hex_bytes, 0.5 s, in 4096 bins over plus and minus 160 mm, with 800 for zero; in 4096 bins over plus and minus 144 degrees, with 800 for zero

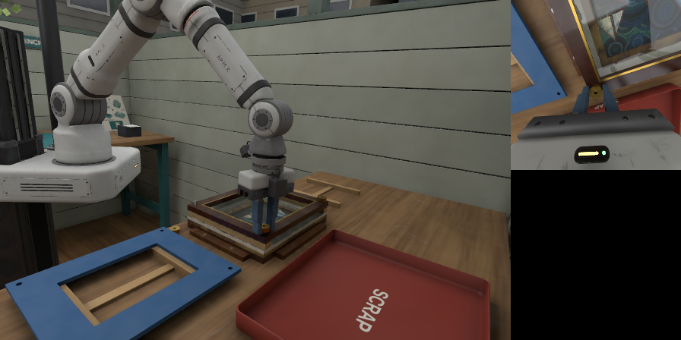R 33 271 565, 0 100 0, 80 0 59, 25. Base. Camera 351, 1 26 97, 100 -5 0

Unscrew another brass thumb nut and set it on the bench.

80080280B7FF800787AF4800800800
